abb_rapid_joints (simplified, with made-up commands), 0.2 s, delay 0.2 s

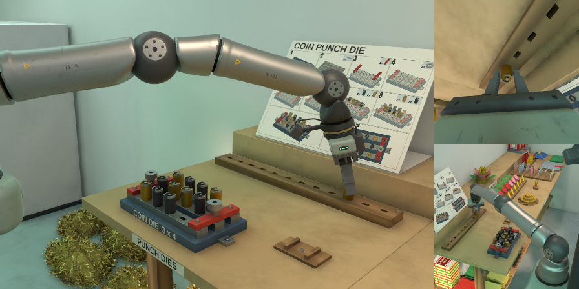R joints 26 76 -25 32 22 60 14, 692 -447 50, 17 -22 -96, 80 60 0, 30. Torso joints 473. Base. Camera -116 -861 405, 67 69 -29, 72 -69 1
MoveAbsJ [26.3,75.8,-25.5,32.0,21.5,59.7,14.4], v10, fine, tool0;
g_MoveTo 29.8;
Set_torso [473.4];
Set_base [0.0,0.0,0.0];

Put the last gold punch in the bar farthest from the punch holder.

MoveAbsJ [26.3,75.1,-25.5,32.2,21.4,60.1,14.4], v20, fine, tool0;
g_MoveTo 0.0;
Set_base [0.0,0.1,0.0];
